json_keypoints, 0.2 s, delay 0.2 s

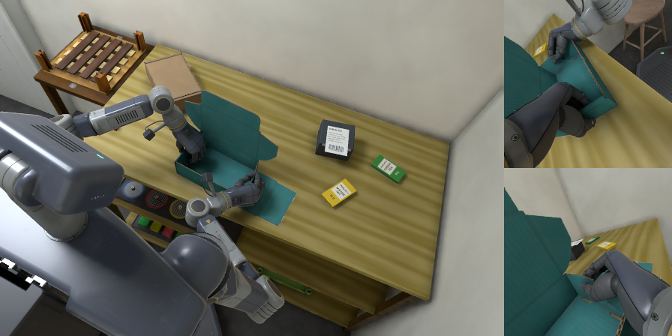R 504 -158 49, 91 8 -42, 19 -95 24, 0, tips 16 39 123, 22 52 126, 5 49 122, -12 47 122, -28 49 109. L 477 77 32, 0 15 -99, 6 99 15, 9, tips 15 -33 123, 21 -57 124, 4 -58 124, -12 -61 121, -27 -58 109. Base. Camera -66 -346 1053, 50 18 -85, 43 -90 7
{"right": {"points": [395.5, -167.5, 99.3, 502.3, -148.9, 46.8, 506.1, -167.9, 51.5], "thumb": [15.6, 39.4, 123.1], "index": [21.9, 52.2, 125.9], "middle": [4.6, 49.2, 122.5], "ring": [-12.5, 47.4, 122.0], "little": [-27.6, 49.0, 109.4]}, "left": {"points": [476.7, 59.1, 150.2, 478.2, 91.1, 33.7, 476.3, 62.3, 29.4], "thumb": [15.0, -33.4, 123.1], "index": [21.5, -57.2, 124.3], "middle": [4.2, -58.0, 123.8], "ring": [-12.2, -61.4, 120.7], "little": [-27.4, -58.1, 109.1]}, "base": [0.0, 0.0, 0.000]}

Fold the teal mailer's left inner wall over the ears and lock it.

{"right": {"points": [395.8, -167.5, 98.8, 502.5, -149.2, 46.1, 506.3, -168.2, 50.9], "thumb": [18.5, 72.4, 105.1], "index": [17.3, 22.4, 107.9], "middle": [5.4, 37.2, 113.8], "ring": [-12.4, 47.9, 121.9], "little": [-27.8, 49.7, 109.2]}, "left": {"points": [476.9, 56.7, 148.5, 478.1, 85.2, 31.5, 476.7, 65.1, 28.4], "thumb": [19.2, -64.3, 109.2], "index": [19.5, -40.2, 117.3], "middle": [4.2, -50.8, 120.8], "ring": [-12.2, -58.1, 119.7], "little": [-27.3, -57.4, 109.1]}, "base": [-0.1, -0.1, 0.000]}
